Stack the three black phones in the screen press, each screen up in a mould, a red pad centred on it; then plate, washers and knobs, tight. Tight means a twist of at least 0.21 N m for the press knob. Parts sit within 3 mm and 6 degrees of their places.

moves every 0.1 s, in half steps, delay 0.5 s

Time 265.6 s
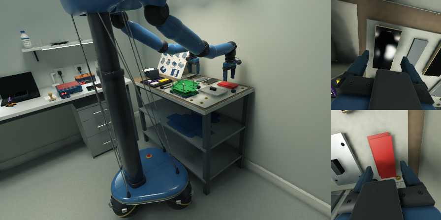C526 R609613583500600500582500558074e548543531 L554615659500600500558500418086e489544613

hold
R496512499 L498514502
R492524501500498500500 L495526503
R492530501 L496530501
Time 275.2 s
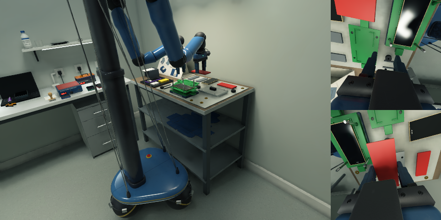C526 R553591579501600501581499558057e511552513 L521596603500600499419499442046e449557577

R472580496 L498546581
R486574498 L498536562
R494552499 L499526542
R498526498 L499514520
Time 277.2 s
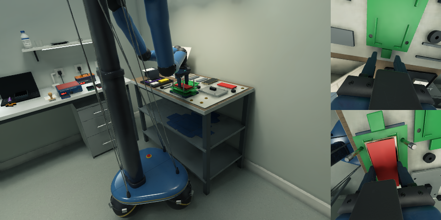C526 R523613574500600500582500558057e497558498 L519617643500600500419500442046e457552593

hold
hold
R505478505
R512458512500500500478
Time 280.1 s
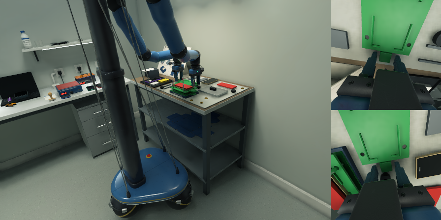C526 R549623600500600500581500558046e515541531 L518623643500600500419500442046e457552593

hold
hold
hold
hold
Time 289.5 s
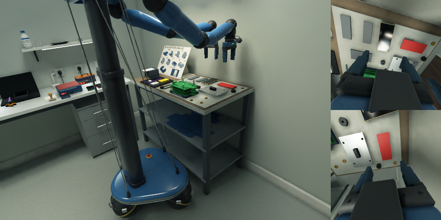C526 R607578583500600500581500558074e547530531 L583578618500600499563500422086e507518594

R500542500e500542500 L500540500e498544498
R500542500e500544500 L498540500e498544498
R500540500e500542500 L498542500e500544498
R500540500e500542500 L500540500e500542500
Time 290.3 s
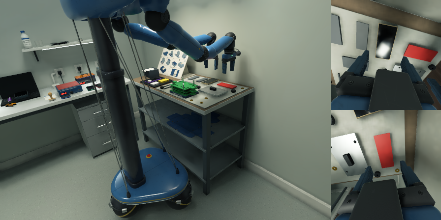C526 R607598583500600500581500558074e547550531 L583598618500600499563500422086e507537594

R500542500e500544498 L500542500e498544498
R498536500e500542500 L500536500e498546498
R498526500e502538500 L500526500e498540498
R500514500e502522500 L498514500e500524498
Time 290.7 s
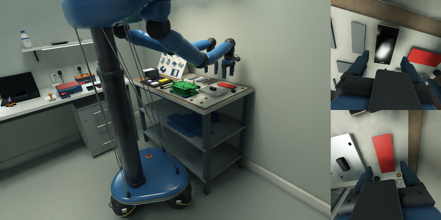C526 R606607583500600500581500558074e547559531 L583608618500600499563500422086e507546594

hold
hold
hold
hold
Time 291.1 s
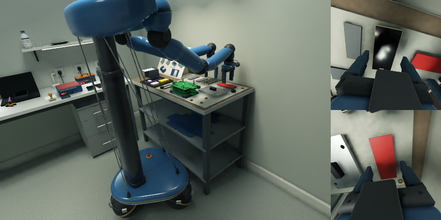C526 R606616583500600500581500558074e547569531 L583616618500600499563499422086e507556594

hold
R493514503 L498514500
R489524504 L496528501
R491530503 L496532501
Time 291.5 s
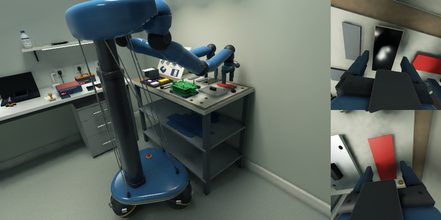C526 R607617583500600500581500558074e547572531 L583617618500600499563500422086e507559594

R498528502 L500526502
R500516500 L500514500
R500504500 L500504500
hold
R498498500502500500471 L498500500502500500471
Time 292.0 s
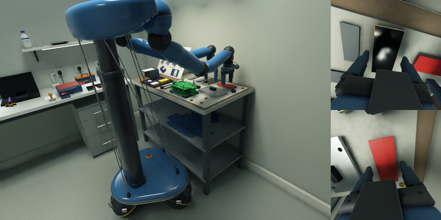C526 R605620584500600500581500558074e546573531 L582620618500600499563500422086e506560594

hold
R500500500500500500500 L500498498500500500500
hold
R500500500 L500500500
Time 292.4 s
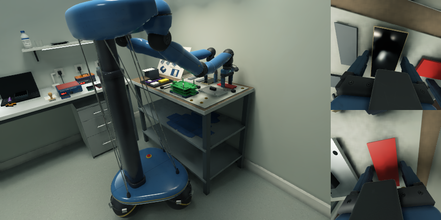C526 R605624584500600500581500558074e546573531 L582624618500600499563500422086e506560595

hold
hold
hold
hold
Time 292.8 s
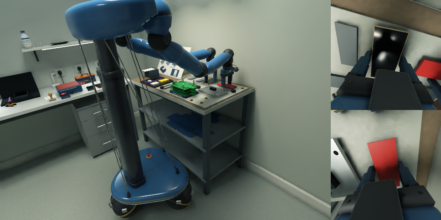C526 R605624584500600500581500558058e546573531 L582624618500600500563500422070e506560594

hold
hold
L500500502
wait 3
R500498500 L500498500
R500490500e500488500 L500490500e498490500
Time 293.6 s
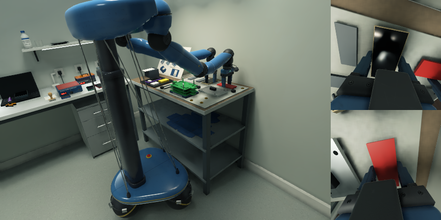C526 R605624584500600500581500558057e546573531 L582624618500600500563500422069e506560594

R500478500e500476500 L500478498e498478500
R498466500e500466500 L500466498e500466500
R498456498e500460500 L498456498e500462500
R498448498e502456500 L498446500e498460500
R500444500e502454500 L500444500e498460500
R500452500e502458502 L500452500e500460500
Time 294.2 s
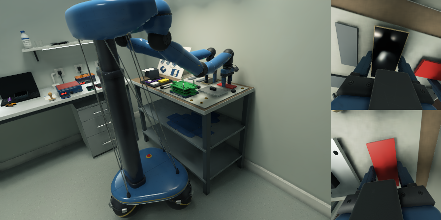C526 R605623584500600500581500558057e546573531 L582623619500600500563500422069e506559595

R500460500e500460500 L500460500e500460500
R498462500e500460500 L500460500e500460500
R498458500e500460500 L500456500e500462500
R498460500e500460500 L498458500e500462500
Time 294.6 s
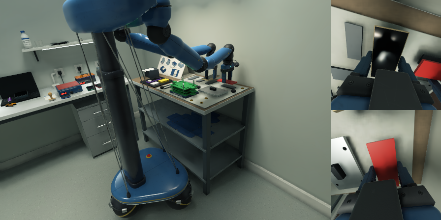C526 R605614584500600500581500558057e546564531 L582614619500600500563500422069e506551594

R500458500e500458500 L498460500e500460500
R500460500e500458500 L500460500e500460500
R500460500e500460500 L500458500e500462500
R498462498e500462500 L500460498e500462500
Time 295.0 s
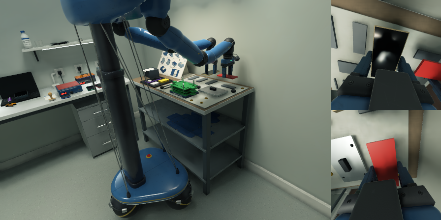C526 R605604584500600500581500558057e546555531 L583605619500600500563500422069e506542595

R498460498e500462500 L498460498e500462500
R498460500e500460500 L498458500e500462500
R500460500e500460500 L498460500e500460500
R500460500e500460500 L500460500e500460500
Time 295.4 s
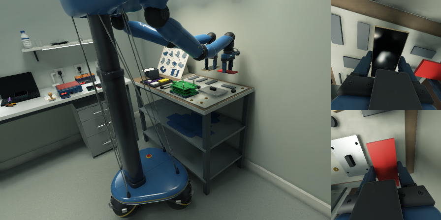C526 R605595584500600500581500558057e546546531 L583596619500600500563500422069e506533595

R500460500e500460500 L500460500e500462500
R498460500e500460500 L500460500e500462500
R498460500e500460500 L500460500e500462500
R498466498e500462500 L498466498e500462500
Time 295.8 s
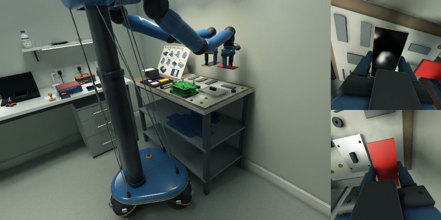C526 R605587584500600500581500558057e546538531 L582587619500600500563500422069e506525595

R498478498e500466500 L498476498e500464500
R500490500
R500496500 L500496500
hold
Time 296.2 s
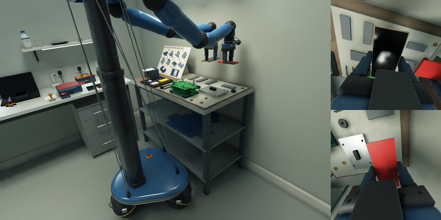C526 R605578584500600500581500558057e546529531 L583579619500600500563500422069e506516595

hold
hold
L480502485500514500500
L458508469500532500500
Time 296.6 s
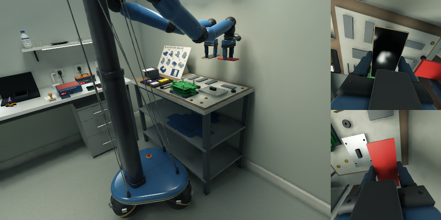C526 R605573584500600500581500558057e546522531 L582574618500600500563500422069e506509595

L438516454500546500500
L426518444500556500500
L418522439500562500500
R494498499 L419522437500562500500
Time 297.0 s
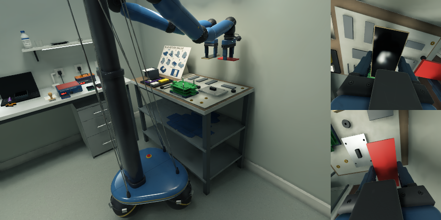C526 R605574584500600500581500558057e546523531 L583574619500600500563500422069e506509595

R476500498 L420522439500562502500
R454504497 L420522439500562502500
R430508495 L420522439500562502500
R412508494 L421522437500562502500
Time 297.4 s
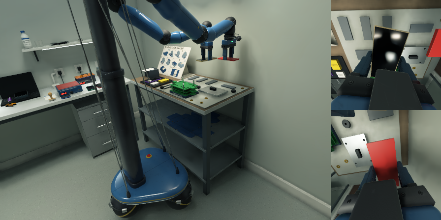C526 R605573584500600500581500558057e546523531 L571577610500600500535500406069e494529588

R406510493 L420524439500562500500
R412510494 L422528441500562500500
R432506495 L426526444500558502500
R456504497 L435522449500552502500
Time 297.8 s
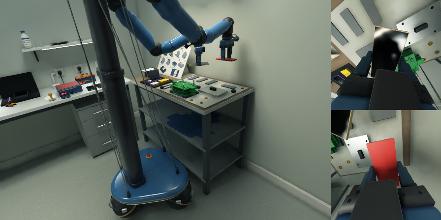C526 R600574584500600500581499558057e542527529 L553582596500600500488500401069e477545580

R478502499 L451526462498538502500
L469534475498524500500
L482546485500514500500
R502500500 L489556492500510500500
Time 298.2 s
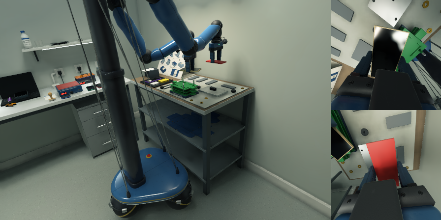C526 R581576583501600501581499558057e529539525 L536588583501600500444501417069e460554574

R500500500500502500500 L493554495500506500500
L495542495
L496522497
hold
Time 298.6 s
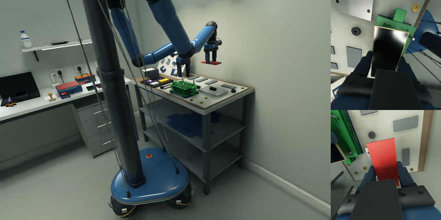C526 R575577582500600500581500558057e526542523 L524594575500600500422500438069e448557571

hold
L500498500500502500500
hold
L500500500500500500500
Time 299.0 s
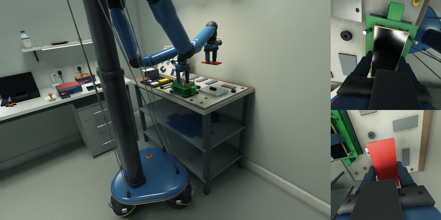C526 R575577582500600500582500557057e526542524 L523606573500600500419500442069e444558571

L500506500
L500512500
L498514500
L500510500500500500511
R500498500 L500504498
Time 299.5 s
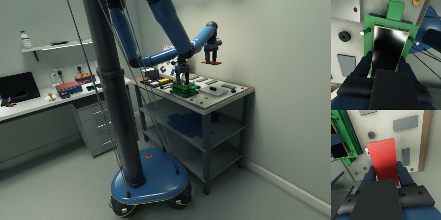C526 R575577582500600500582500558057e526542524 L522607573500600500418500442069e443558571

hold
hold
hold
hold
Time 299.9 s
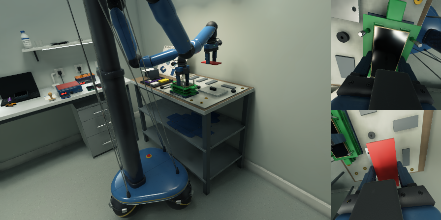C526 R575577582500600500582500558057e526542524 L523609573500600500418500442069e443558571

hold
hold
R479506495 L497478504
R455514491 L493452509
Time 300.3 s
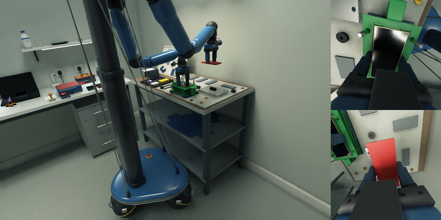C526 R575577582500600500582500558057e526542524 L523610573500600500418500442079e443558570

R431524487 L480436523
R415532485 L465432541
R407534484 L453450557
R407530486 L443478568
R407526484 L440510572
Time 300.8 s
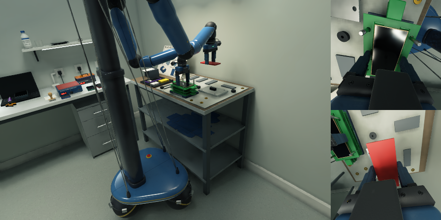C526 R572578582500600500582500558057e525543523 L522607574500600500418500442080e443558571

R407524484 L445536568
R407528484 L452554559
R411534484 L460562548
R427546487 L472552536
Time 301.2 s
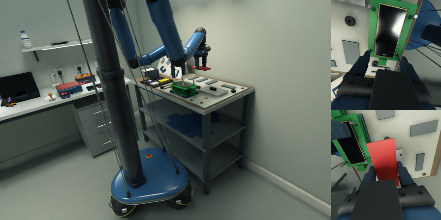C526 R554585579501600500582499557057e514550516 L514595584500600500418500442080e440559572

R447558490 L480538523
R469554493 L490518513
R484542498
R494522499
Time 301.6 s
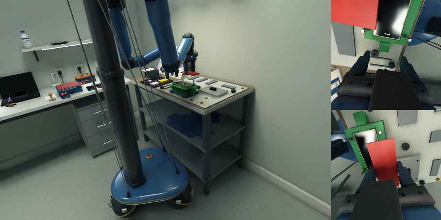C526 R533591575501600500582499558057e503555507 L503603598500600499418499442080e430559571

hold
L500500500
hold
R500500500
